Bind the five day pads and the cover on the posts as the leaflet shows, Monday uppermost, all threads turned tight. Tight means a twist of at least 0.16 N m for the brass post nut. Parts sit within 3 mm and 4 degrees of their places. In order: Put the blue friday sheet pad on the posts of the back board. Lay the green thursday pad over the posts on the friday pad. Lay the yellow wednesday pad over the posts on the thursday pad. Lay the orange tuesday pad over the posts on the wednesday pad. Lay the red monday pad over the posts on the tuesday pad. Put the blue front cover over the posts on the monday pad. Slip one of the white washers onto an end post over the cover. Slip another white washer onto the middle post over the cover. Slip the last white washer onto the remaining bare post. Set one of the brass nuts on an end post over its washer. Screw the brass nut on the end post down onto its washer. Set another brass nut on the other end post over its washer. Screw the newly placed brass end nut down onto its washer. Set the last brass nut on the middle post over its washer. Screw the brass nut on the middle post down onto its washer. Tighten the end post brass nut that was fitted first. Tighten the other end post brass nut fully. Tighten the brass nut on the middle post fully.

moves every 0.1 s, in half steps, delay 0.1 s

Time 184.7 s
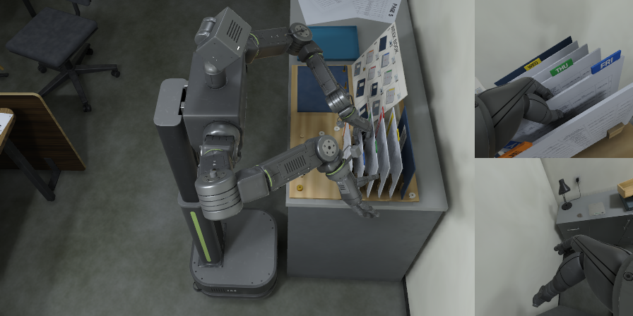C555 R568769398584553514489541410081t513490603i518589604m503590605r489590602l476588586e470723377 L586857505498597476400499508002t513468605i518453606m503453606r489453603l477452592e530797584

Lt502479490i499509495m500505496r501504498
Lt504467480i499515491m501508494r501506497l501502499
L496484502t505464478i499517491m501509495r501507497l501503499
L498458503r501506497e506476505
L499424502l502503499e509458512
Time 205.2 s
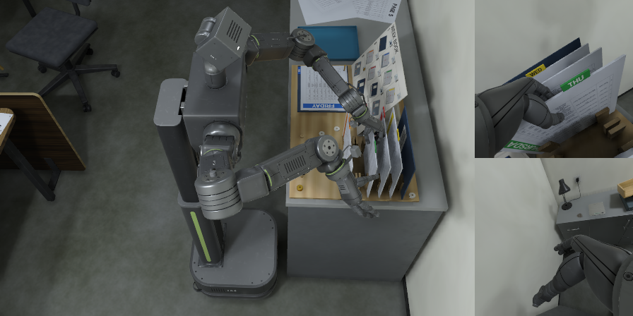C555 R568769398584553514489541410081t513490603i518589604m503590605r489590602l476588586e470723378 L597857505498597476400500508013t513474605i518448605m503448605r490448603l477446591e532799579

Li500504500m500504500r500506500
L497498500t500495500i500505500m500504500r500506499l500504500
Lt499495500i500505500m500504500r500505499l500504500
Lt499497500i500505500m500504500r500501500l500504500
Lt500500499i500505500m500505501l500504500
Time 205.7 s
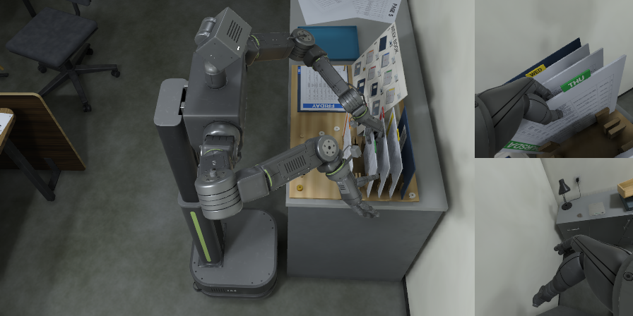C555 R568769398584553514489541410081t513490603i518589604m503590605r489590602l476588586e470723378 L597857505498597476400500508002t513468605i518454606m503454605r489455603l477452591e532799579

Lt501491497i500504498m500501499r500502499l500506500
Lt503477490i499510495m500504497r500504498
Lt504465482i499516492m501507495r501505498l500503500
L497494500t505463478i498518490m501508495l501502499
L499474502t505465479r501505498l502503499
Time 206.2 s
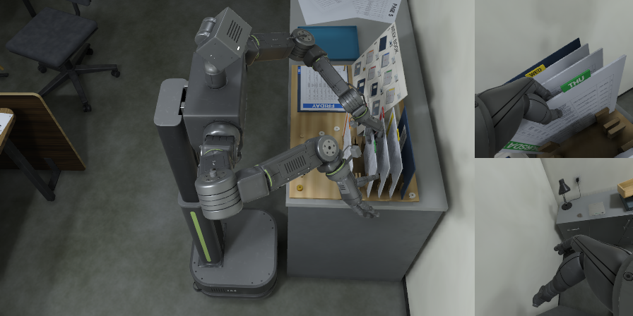C555 R568769398584553514489541410081t513490603i518589604m503590605r489590602l476588586e470723378 L597857505498597476400500508000t512466604i516456605m504455605r490455602l476456592e532799579

L499444502e505472509
L499408502e509456515
L496380502498498499500e512442517
L496364502
L496356502
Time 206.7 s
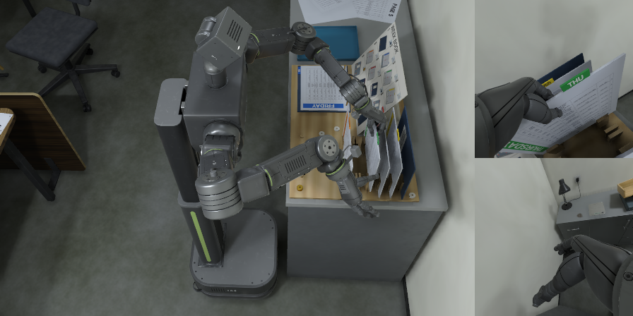C555 R568769398584553514489541410081t513490603i518589604m503590605r489590602l476588586e470723378 L597843505498597475400500508000t513466604i518456605m504455605r490455602l477456592e534793581

L497354500
L497356500
L497356500t503467480i497521489l499501500e513432500
L498356503e511430499
L491362515498506499500e500430513
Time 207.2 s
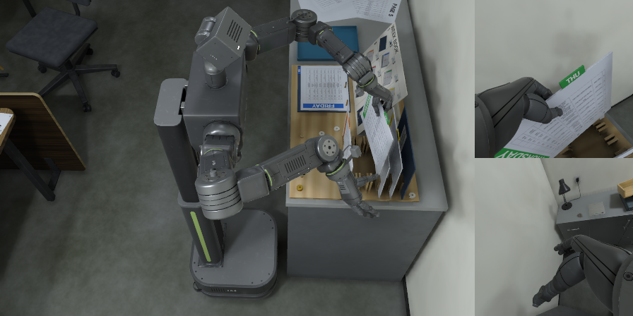C555 R568769398584553514489541410081t513490603i518589604m503590605r489590602l476588586e470723378 L597813505498597475400500507000t514465604i518454606m504455604r490457602l478459591e536781583

L483378532498512493500l501501500e484442531
L469414562495524486500e457464565
L458448587493532482500
L448476606493540479500
L443490616494542478500
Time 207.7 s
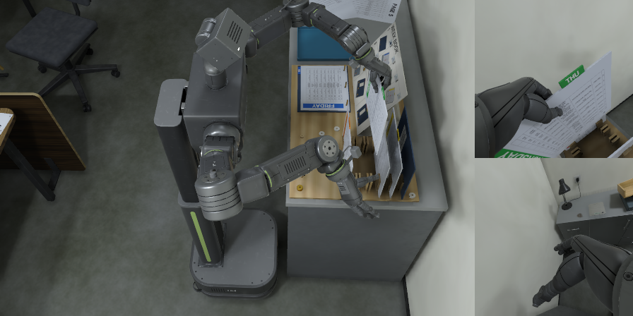C555 R568769398584553514489541410081t513490603i518589604m503590605r489590602l476588586e470723378 L593794515502596473403508521000t514465604i518454606m504455604r490457602l478459592e530770592

L438496619499544479500
L433502620503544480500t502467481r500502499l502500499
L427506620506544482500
L425512619509542485500
L424516618513542487500
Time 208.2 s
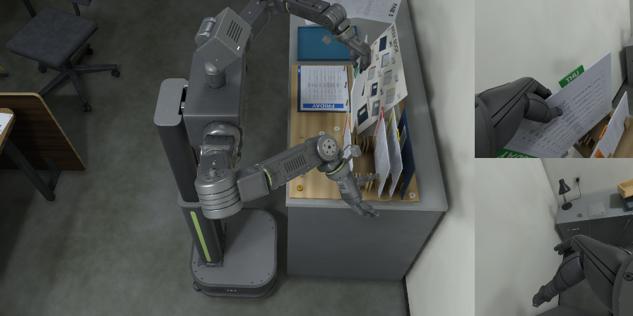C555 R568769398584553514490541410081t513490603i518589604m503590605r489590602l476588586e470723378 L580794539507596472416521550000t514465604i518454606m504455604r490457602l479459591e506772612

L421520616516540489500
L417528613521538493500i498522488l499500500
L416532609524536496500
L415538606526534500500
L414544601529534502500t501468481l499500500
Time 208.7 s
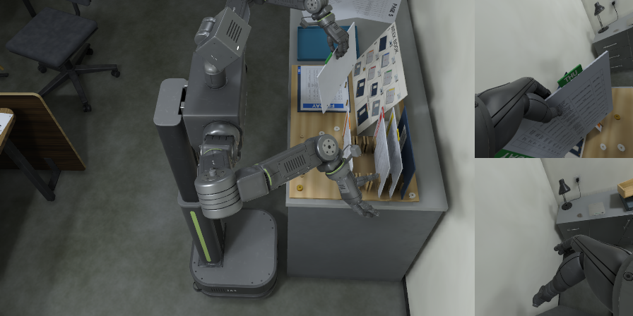C555 R568769398584553514489541410081t513490603i518589604m503590605r489590602l476588586e470723378 L564799563507598482434518573000t514465604i517454606m504455604r490457602l479459591e482769620

L414550598532532504500
L412556594535532507500
L414560588535532510500
L418564583539530512500
L423566577539530512500e462492496
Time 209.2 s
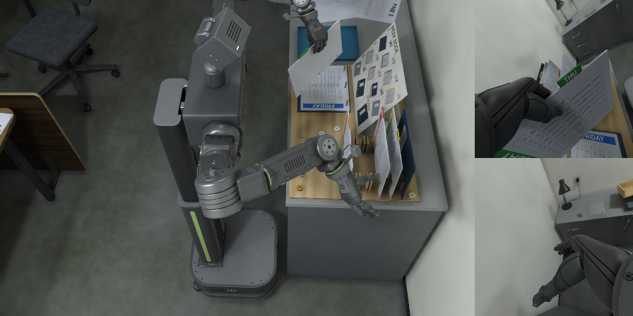C555 R568769398584553514489541410081t513490603i518589604m503590605r489590602l476588586e470723378 L546810583502600503452498588000t514465604i517454606m504455604r490457602l478459591e465764620

L428568570540530513500
L434568563540530513500
L440568555540530513500
L446566550539530512500
L453564544538532509500
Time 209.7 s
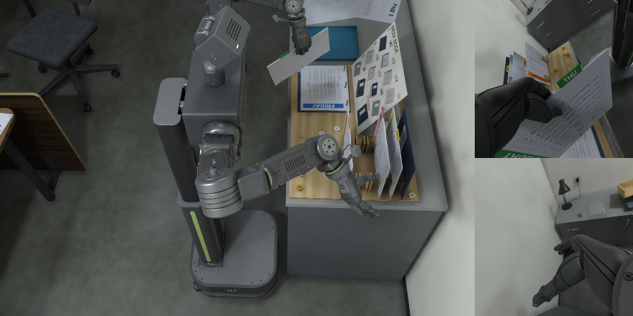C555 R568769398584553514489541410081t513490603i518589604m503590605r489590602l476588586e470722378 L533824597498595530473470591000t514465604i517454606m504455604r490457602l478459591e459762619

L458564538538532509500t500469481i499523488
L463562535537532508500
L468560531536534505500
L474556528535534504500
L479554524535536504500
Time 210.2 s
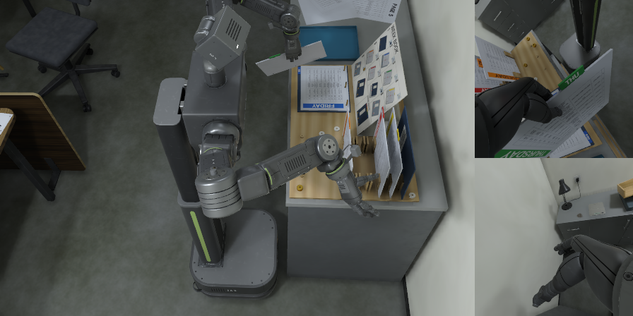C555 R568769398584553514489541410081t513490603i518589604m503590605r489590602l476588586e470722378 L525838606502584554496446584000t513465604i517454606m504455604r490457602l478458591e460761619

L483552522534536501500
L488550519533536500500
L494548518532536497500
L496546515531538496500
L499544514531540496500
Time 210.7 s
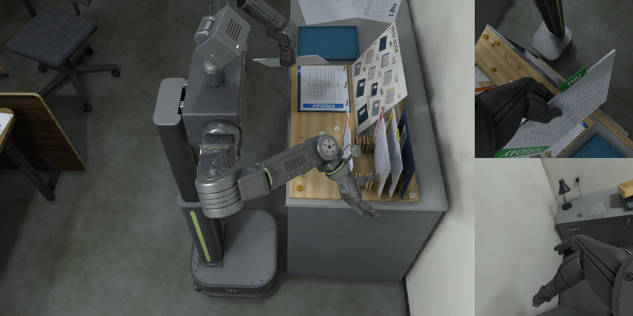C555 R568769398584553514489541410081t513490603i518589604m503590605r489590602l476588586e470722378 L523848612518569570516428567000t513465604i517454605m504455604r489457602l478458591e464761620

L503540512529540495500
L507538513528540494500
L511536511526540492500
L513534510526540492500
L515532509525542491500
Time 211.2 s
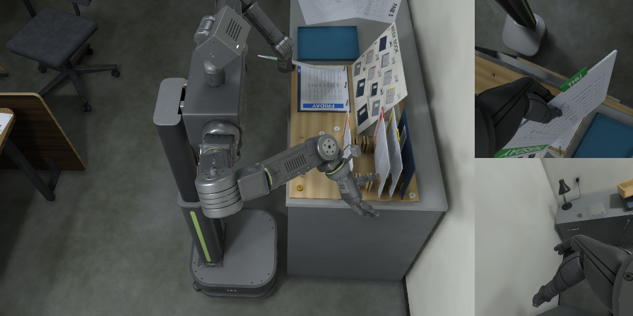C555 R568769398584553514489541410081t513490603i518589604m503590605r489590602l476588586e470722378 L526857615541553574529415544000t513465604i517454605m504455604r489456602l478458591e469765620

L518530509523542490500
L523528510524542488500
L523526510523542487500
L525524510521544489500
L528522509520544488500
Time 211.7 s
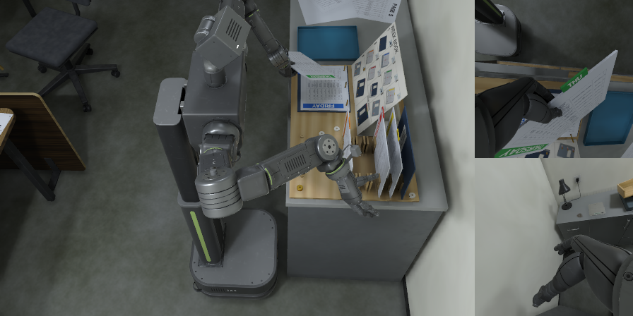C555 R568769398584553514489541410081t513490603i518589604m503590605r489590602l476588586e470722378 L531863617566537566533408520000t513466604i517455605m504455604r489456602l478458591e474769620

L529520508520544488500
L532520507520544488500
L534518509518544486500
L535516507517544488500
L537514508517544488500
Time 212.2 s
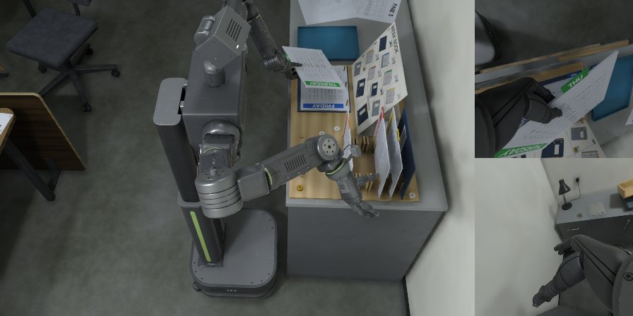C555 R568769398584553514489541410081t513490603i518589604m503590605r489590602l476588586e470722378 L539867619586523545527404497000t513466604i517455605m504455604r489456602l478458591e477773620

L539512508515544487500
L541512509515544487500
L539512508514542488500
L531522506512534491500
L519530505508524493500
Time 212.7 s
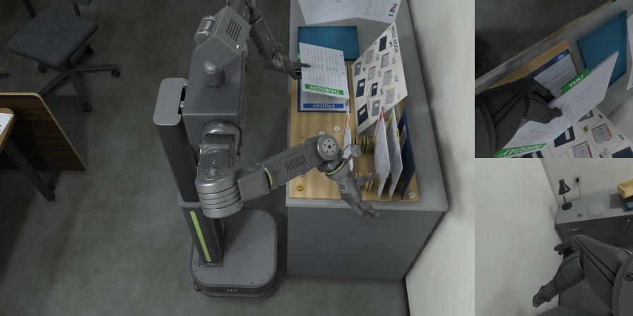C555 R568769398584553514489541410081t513490603i518589604m503590605r489590602l476588586e470722378 L549870620598512518515403480000t513466604i517455605m504455604r489456602l478458591e480776620

L510526500
hold
hold
hold
hold
hold
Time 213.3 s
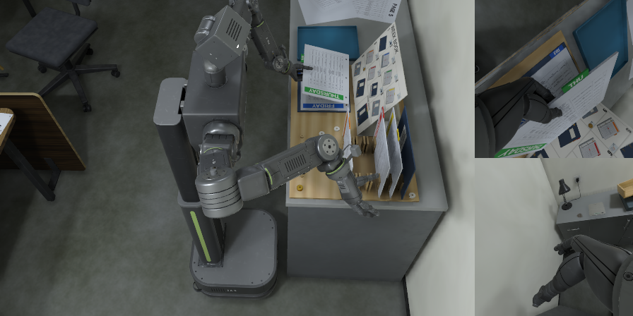C555 R568769398584553514489541410081t513490603i518589604m503590605r489590602l476588586e470722378 L551874620599509511512404476000t513466604i517455605m504455604r489456602l478458591e483780619

hold
hold
L497496498
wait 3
L498498499t504469482m499508497
hold
Lm500508496
hold
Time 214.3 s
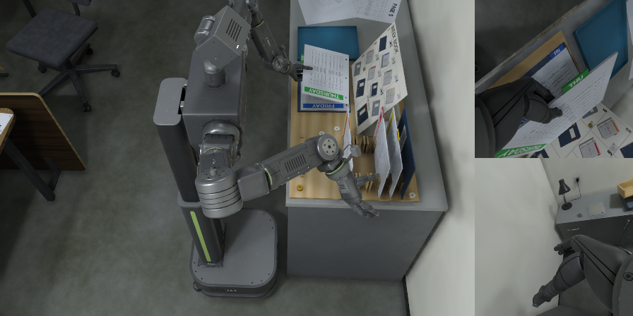C555 R568769398584553514489541410081t513490603i518589604m503590605r489590602l476588586e470722378 L551874620599510511512404476000t513466604i517455605m503455605r489457602l478458591e482780619

Lt503468482
Lt502468482
hold
hold
hold
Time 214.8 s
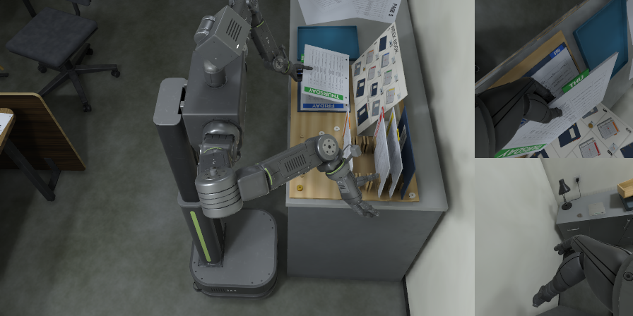C555 R568769398584553514489541410081t513490603i518589604m503590605r489590602l476588586e470722378 L551874620599510511512404476000t513466604i517455605m503455604r490457602l478458591e483780619

L500504497495498496500
L499512494491496495500
L501518493486494495500
L502520491485494496500
L502520494488494496500
L499518494
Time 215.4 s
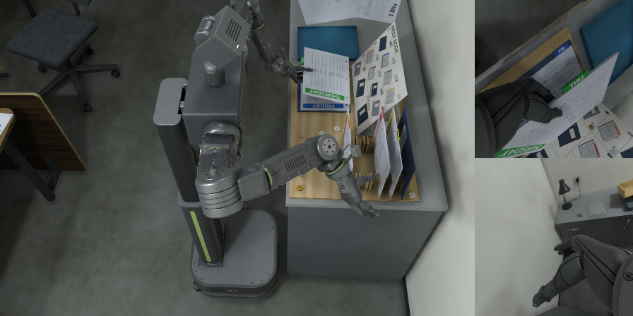C555 R568769398584553514489541410081t513490603i518589604m503590605r489590602l476588586e470722378 L551877619599508513511402483000t513466604i517455605m503455604r490457602l478458591e484782618

L498512496
L497506498
hold
hold
hold
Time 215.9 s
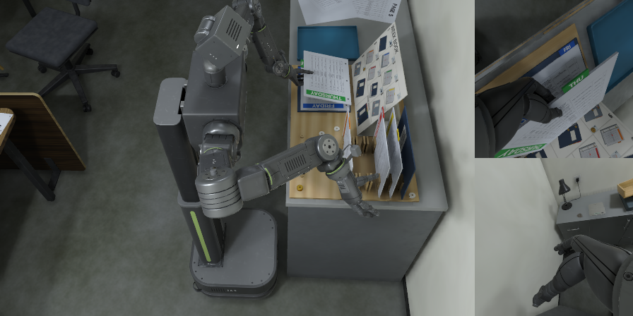C555 R568769398584553514489541410081t513490603i518589604m503590605r489590602l476588586e470722378 L551879619599508515510401486000t513466604i517455605m503455604r490457602l478458591e485785617

L498502499498500499500
L497508500
L497514500497500500500
L498516499
L498516499
L498516499
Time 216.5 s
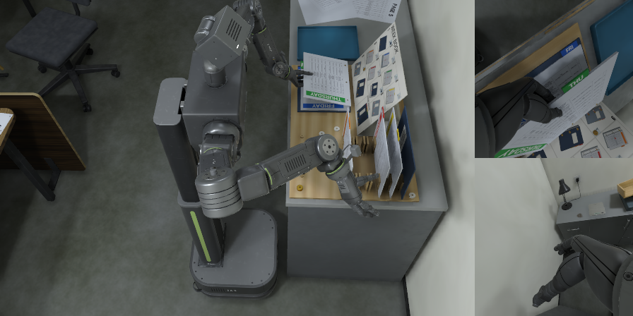C555 R568769398584553514489541410081t513490603i518589604m503590605r489590602l476588586e470722378 L551882619599508515510401487000t513466604i517455605m503455604r490457602l478458591e486786617

hold
hold
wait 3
Lt502483493i499511495m500504498r500501499
Lt499500500i500501500m500501500r500500501
Lt500501500i500499500m500499500r500499500l500499500
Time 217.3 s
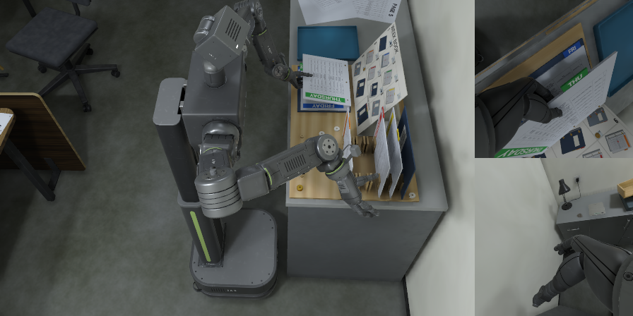C555 R568768398584553514489541410081t513490603i518589604m503590605r489590602l476588586e470722378 L551884619599508515510401487000t513466605i517455605m503456604r490457601l478458591e487788616

Lt500501500i501498500m500498500r500498500l500498500
Lt500501500i500498500m500497500r500497500l500497500
Lt500502500i500498500m500497500r500497500l500496500
Lt500506499i500494499m500494500r500493500l500493500
Lt500505499m500493500
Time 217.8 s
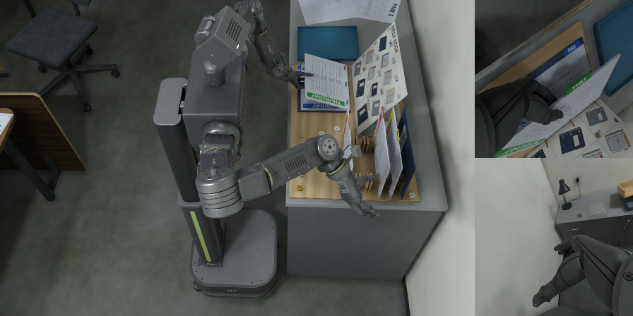C555 R568769398584553514489541410081t513490603i518589604m503590605r489590602l476588586e470722378 L552884619599508515510401487005t513469605i517451606m503452605r489454602l478456591e487788616

Li501495499m500495500l500493501
Lt500501500l499495501
L497506500498500503500
L494516501490500510500i500501500m500501500
L490528500481498518500i500502500
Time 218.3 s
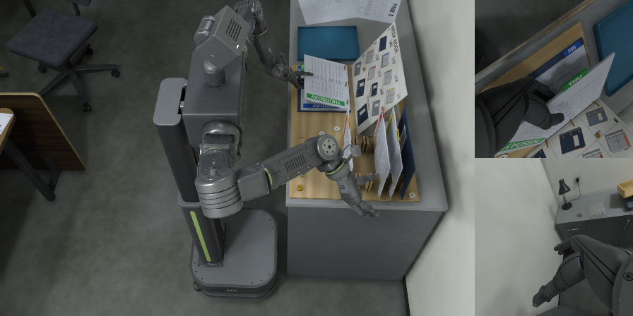C555 R568769398584553514489541410081t513490603i518589604m503590605r489590602l476588586e470722378 L551884619599509515511401488017t513474604i518444605m503445605r489447602l477447592e487788616

L487538500473496525500
L482540501474496530500i500502500
L473532502482496537500
L460520502487498536500
L445510503492500527500i500501500
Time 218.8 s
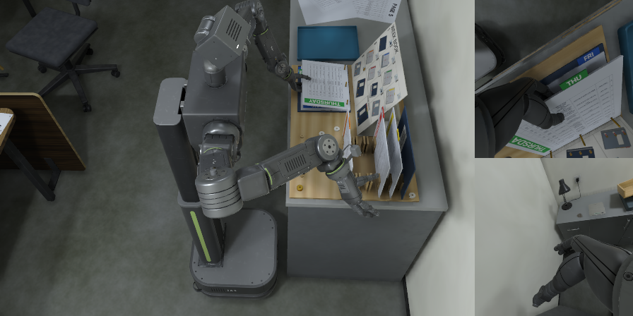C555 R568769398584553514489541410081t513490603i518589604m503590605r489590602l476588586e470722378 L548892619595528514528404503015t513474604i518447605m503447605r489447602l477446592e487788616

L429502503495500516500m500500501
L415494505l501500499
L422472506499498502500m500501500
L443442502497494500500
L471434492493486499500
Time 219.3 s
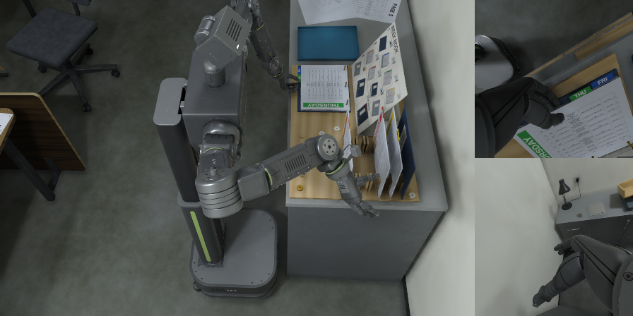C555 R568769398584553514489541410081t513490603i518589604m503590605r489590602l476588586e470722378 L535893620591540513540408506014t513474604i518447605m503447605r489447602l477446591e483783618

L492454484486474502500
L506482476480466500500
L512496471477460500500
L514500468474458500500
L514498468476458502500
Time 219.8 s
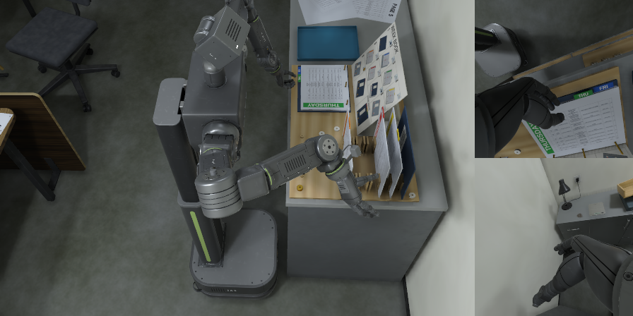C555 R568769398584553514489541410081t513490603i518589604m503590605r489590602l476588586e470722378 L532885618587542525537410522014t513474604i518448605m503447605r489447602l477445591e479776620

L516494467476458502500
L519490466476458502500
L519488462474458500500
L522486462474458500500
L525482458473458502500
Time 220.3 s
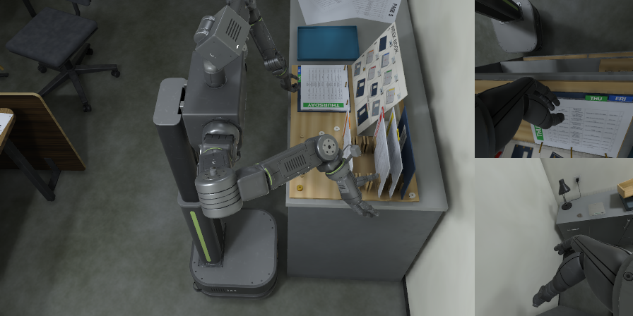C555 R568769398584553514489541410081t513490603i518589604m503590605r489590602l476588586e470722378 L535884611576549543527417548014t513474604i518448605m503447605r489447602l477445591e480777619

L526478457473458502500
L527474455473458502500
L530470455473460502500
L531468453473460502500
L534464450473460502500
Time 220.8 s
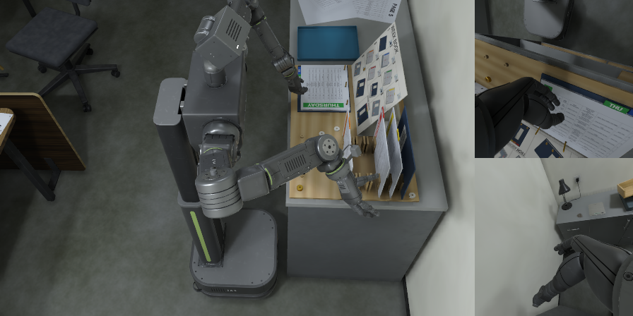C555 R568769398584553514489541410081t513490603i518589604m503590605r489590602l476588586e470722378 L541880603560559553510428569014t513474604i518448605m503447605r489447602l477445591e482777619

L535460449475458503500
L536458447475458503500
L538454444473460502500
L540452442473460502500
L544448440473460502500
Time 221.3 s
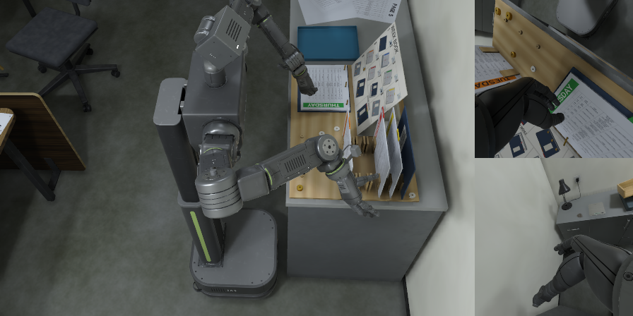C555 R568769398584553514489541410081t513490603i518589604m503590605r489590602l476588586e470722378 L548872593542571557489442581014t513474604i518448605m503447605r489447602l477445591e484777619

L545446439472458504500
L549444437472460504500e536504493
L550444432472460504500
L553440432475460503500
L555438429474460505500
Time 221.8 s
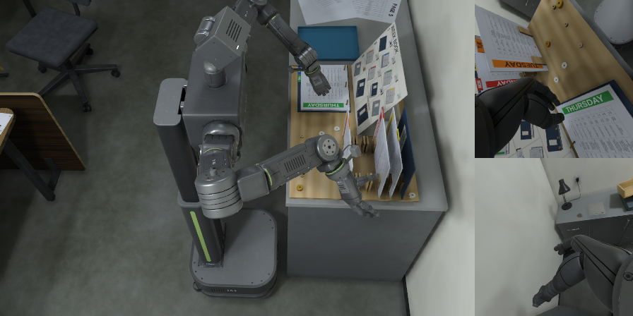C555 R568769398584553514489541410081t513490603i518589604m503590605r489590602l476588586e470723378 L557862580525582551466458584014t513474604i518448605m503447605r489447602l477445591e490779617

L556438427474460505500
L559438424472460504500
L560438423473458502500
L564438421473458502500
L565440419473460502500
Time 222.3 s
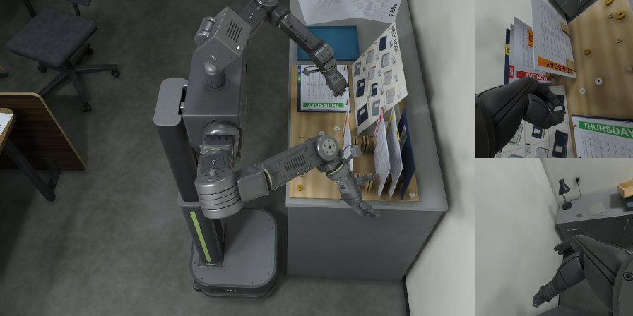C555 R568769398584553514489541410081t513490603i518589604m503590605r489590602l476588586e470723378 L569850564509592539443472577014t513474604i518448605m503447605r489447602l477445591e501780613

L569442417472460504500
L571446415472460504500
L572450414472460504500
L573456412473460502500
L574464411473460502500
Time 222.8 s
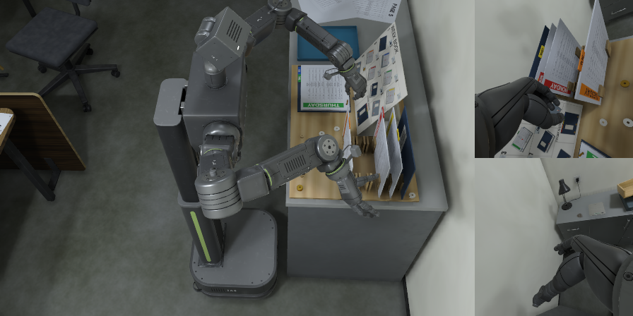C555 R568769398584553514489541410081t513490603i518589604m503590605r489590602l476588586e470723378 L584838546497598521423484561014t513474604i518448605m503447605r489447602l477445591e516783605

L577472410473460502500
L577480410473458499500
L579490412473458499500e560514423
L577502413471460498500
L578516416471460498500
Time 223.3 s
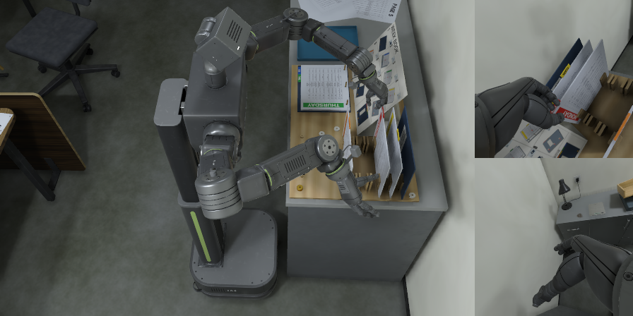C555 R568769398584553514489541410081t513490603i518589604m503590605r489590602l476588586e470723378 L600833527491600500408492538014t513474604i518448605m503447605r489447602l477445591e530786590

L576530418472460496500
L569538427475464496500
L558540438479470494500
L539532459484478495500
L519520479
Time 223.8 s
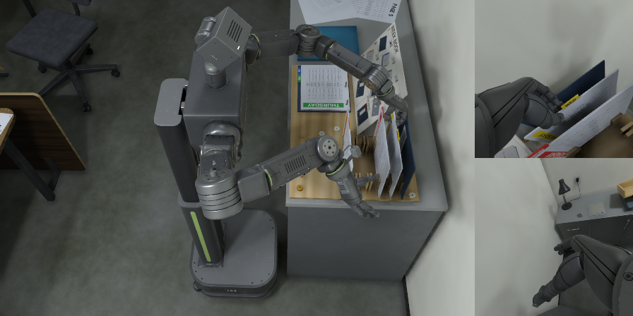C555 R568769398584553514489541410081t513490603i518589604m503590605r489590602l476588586e470723378 L616838510495598479401498513014t513474604i518448605m503447605r489447602l477445591e538791573

L506508495
hold
hold
hold
hold
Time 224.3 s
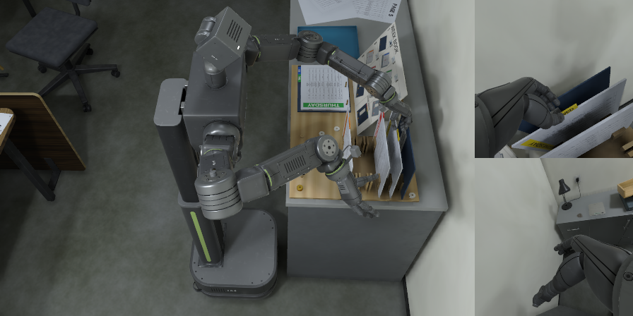C555 R568769398584553514489541410081t513490603i518589604m503590605r489590602l476588586e470723378 L619841507498597475400500508014t513474604i518448605m503447605r489447602l477445591e539794570

hold
L498500503
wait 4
L497520498
L495540491
L494560485
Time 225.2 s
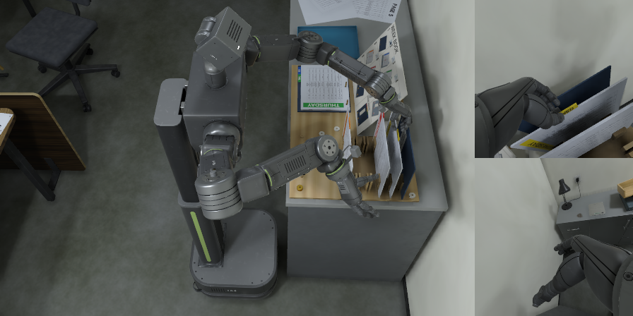C555 R568769398584553514489541410081t513490603i518589604m503590605r489590602l476588586e470723378 L619843507498597475400500508014t513474604i518448605m503447605r489447602l477445591e539794570

L495566484
L495566484e500524470
L494558485
L495540491
hold
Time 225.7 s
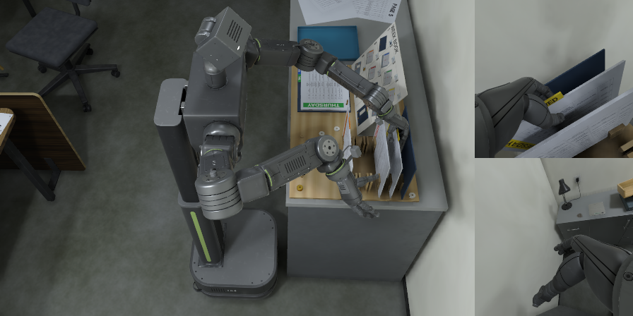C555 R568769398584553514489541410081t513490603i518589604m503590605r489590602l476588586e470723378 L619856503497597475400499508014t513474604i518448605m503447605r489447602l477445591e539799565

hold
hold
hold
Lt500498500i500501500m500502500r500502500l499502501
Lt500496500i500503500m500505500r500505500l499504501
Lt500496500l500504500
